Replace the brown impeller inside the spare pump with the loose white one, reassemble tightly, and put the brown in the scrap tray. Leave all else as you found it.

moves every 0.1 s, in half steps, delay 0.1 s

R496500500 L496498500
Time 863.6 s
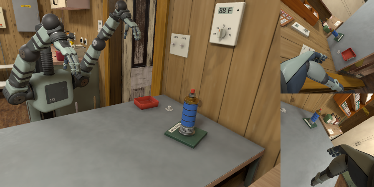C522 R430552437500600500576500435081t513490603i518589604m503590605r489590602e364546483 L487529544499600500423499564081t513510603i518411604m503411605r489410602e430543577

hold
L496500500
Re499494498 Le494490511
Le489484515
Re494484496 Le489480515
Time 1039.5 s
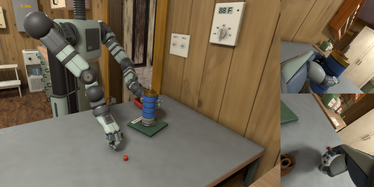C522 R478609397500600499569500428023t513521604i520557605m505557605r492535548e412508414 L513588441481503402402500519052t513494605i518429605m503429605r490430602e481574558

R530424538500464500500t501510498r499501499
R532428543500464500500t501512497m500494497
R535430546500464500500t501514497i499493498m499493497
R536432548500464500500t501515496
R538430547500464500500i499492498
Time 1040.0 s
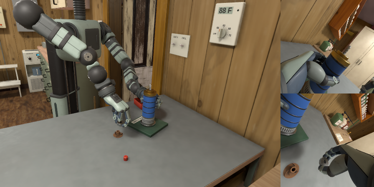C522 R488589409500600500590499457023t513521604i520556605m505557605r491536547e408498417 L513588441481503402402500519052t513494605i518429605m503429605r490430602e481574558

R536430548500464500500t501514496
R536430548500464500500
R535432546500464500500
R536432548500464500500t501513497i499493498
R538434549500464500500
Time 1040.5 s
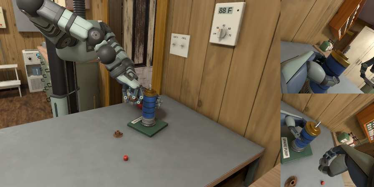C522 R497573419500600500599500485023t513522604i520556605m504557605r491536547e411489421 L513588441481503402402500519052t513494605i518430605m503429605r490430602e481574558

R539436551500464500500
R540440552500464500500t501512497m501495498
R544448557500464500500
R545460559500464500500i500494498e545490519
R540476552500470500500
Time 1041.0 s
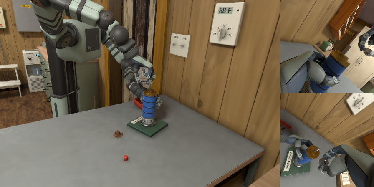C522 R508558433500600500598500519023t513521604i520556605m505557605r491536547e419482427 L513588441481503402402500519052t513494605i518430605m503429605r490430602e481574558

R530492540502480499500
R517498522502490499500
Rt501514496i499493498m499494498
hold
R497498503
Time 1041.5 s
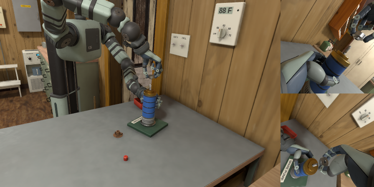C522 R514556440500600500595500531023t513521604i520556605m505557605r491536547e424482429 L513588441481503402402500519052t513494605i518430605m503429605r490431602e481574558

Rt501514496i498492498m500493498
Rt502515496
hold
hold
R498510504t501514496
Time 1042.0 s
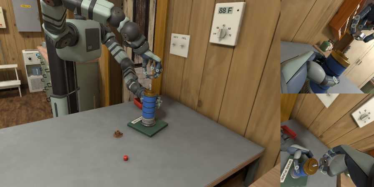C522 R513556440500600500595499531023t513522604i520556605m505557605r491536547e424482429 L513588441481503402402500519052t513494605i518430605m503429605r490431602e481574558

R497520505
R495520504 Lt500481498r500503500
R497514503
R497510503
R498508504
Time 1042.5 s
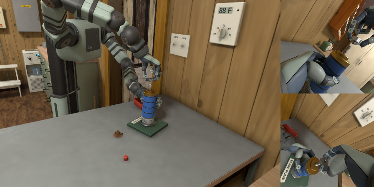C522 R513560440500600500595499531023t513522604i520556605m505557605r491536547e425484428 L513588441481503402402500519052t513494604i518430605m503429605r490431602e481574558

R500506503
R501506502
R501506502
R498506504
R497504503
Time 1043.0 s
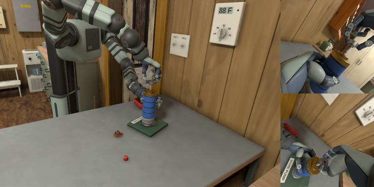C522 R513563440500600500595499531023t513522604i520556605m505557605r491536547e426485428 L513588441481503402402500519052t513494604i518430605m503429605r490431602e481574558

hold
hold
Rt501513497m500494498
R498500504
R498510504
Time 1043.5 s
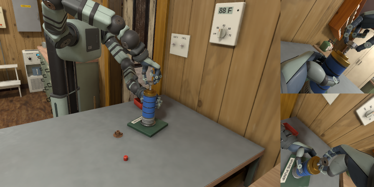C522 R513563440501600500595499531023t513521604i519556605m505557605r491536547e426485428 L513588441481503402402500519052t513494604i518430605m503429605r490431602e481574558

R498522504i500493498
R500522503t501513497
R500516503
Rt502512497m500495498
R497500503i499494498
